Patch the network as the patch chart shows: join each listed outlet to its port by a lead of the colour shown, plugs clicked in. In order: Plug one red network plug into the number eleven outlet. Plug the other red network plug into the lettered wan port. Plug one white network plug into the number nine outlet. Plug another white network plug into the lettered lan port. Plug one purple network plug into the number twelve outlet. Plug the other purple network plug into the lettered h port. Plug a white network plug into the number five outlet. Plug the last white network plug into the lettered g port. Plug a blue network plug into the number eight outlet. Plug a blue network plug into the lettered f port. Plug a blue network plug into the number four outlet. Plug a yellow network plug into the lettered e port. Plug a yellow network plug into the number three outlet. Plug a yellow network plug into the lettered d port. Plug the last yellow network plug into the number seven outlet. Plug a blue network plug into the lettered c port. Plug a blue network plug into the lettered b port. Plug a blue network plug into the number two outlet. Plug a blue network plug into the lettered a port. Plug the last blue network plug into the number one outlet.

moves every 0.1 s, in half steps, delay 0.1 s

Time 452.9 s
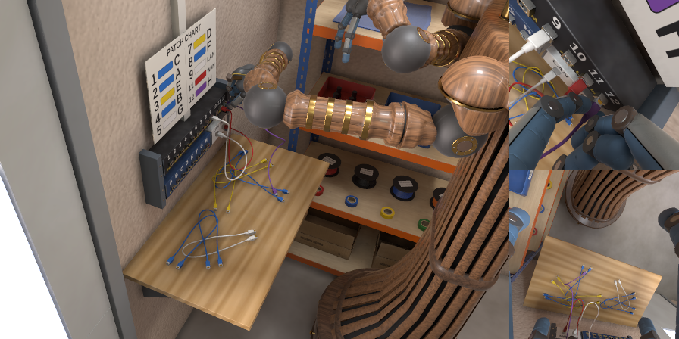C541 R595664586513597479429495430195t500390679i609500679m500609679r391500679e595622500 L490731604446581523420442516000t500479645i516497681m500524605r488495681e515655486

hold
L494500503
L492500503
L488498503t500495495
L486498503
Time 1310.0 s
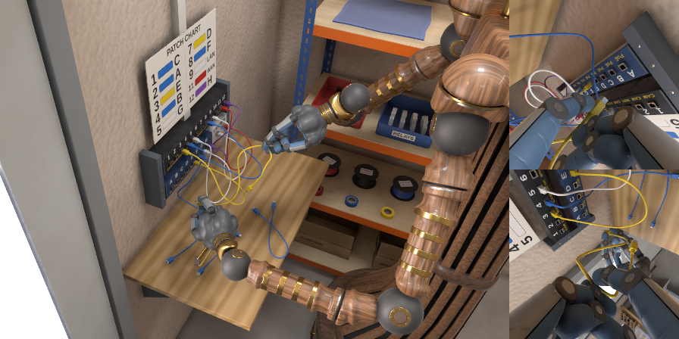C541 R520712517418556486528518406000t500521648i509501679m500476605r489501679e597738606 L471758501461515591409507460000t500479649i514501681m500524604r488500681e598741404

Rt500505492 L463498535505498508500
L469498533504498504500
Rt500505494 L476498526502498504500
L484498520
Rt500505495 L491496511502498502500
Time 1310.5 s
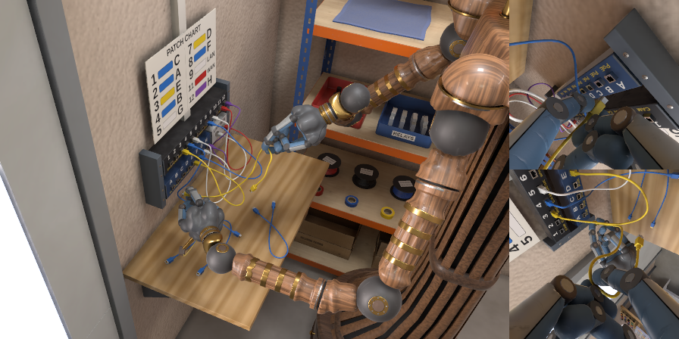C541 R520712517418556486528518406000t500521646i509501679m500476604r489501679e597738606 L461758510460508591409502460000t500479649i514501681m500524605r488500681e589744413

Rt500505496 L498498504
L502498502
hold
Rt500505491
Rt500505492
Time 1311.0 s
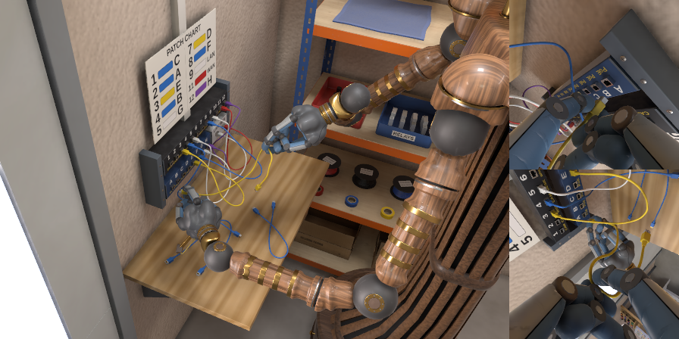C541 R520712517418556486528518406000t500521648i509501679m500476605r489501679e597738606 L460758511459507591409502459000t500479649i514501681m500524604r488500681e587744415

Rt500505492
L504496500
hold
Rt500505494
Rt500505495
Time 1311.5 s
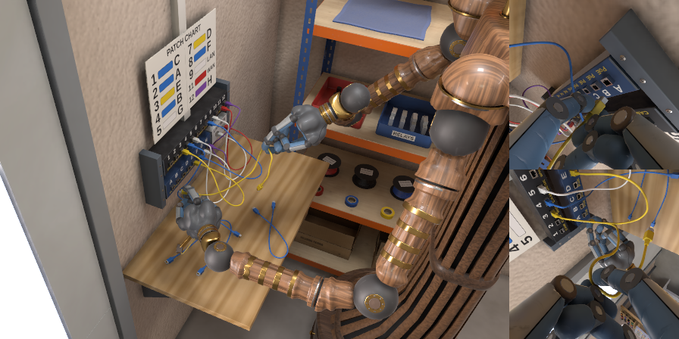C541 R520712517418556486528518406000t500521646i509501679m500476604r489501679e597738606 L460758511459507591409502459000t500479649i514501681m500524605r488500681e588744415

Rt500505496
Rt500505496
hold
Rt500505491
Rt500505492 L502498502
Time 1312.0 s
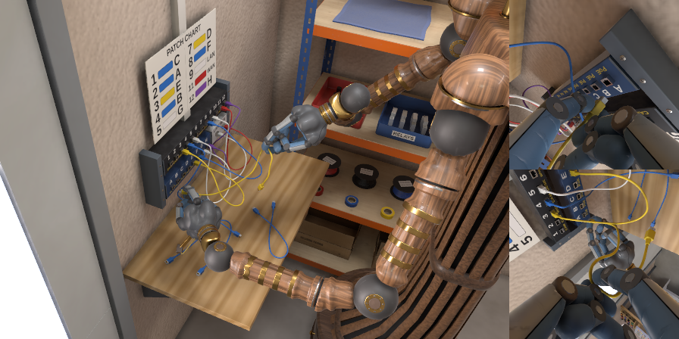C541 R520712517418556486528518406000t500521649i509501679m500476605r489501679e597738606 L460758511459507591409502459000t500479649i514501681m500524604r488500681e588744415

Rt500505492 L503498506
L501498512
L502498522500502500500
Rt500505494 L502500528
Rt500505495 L503500534
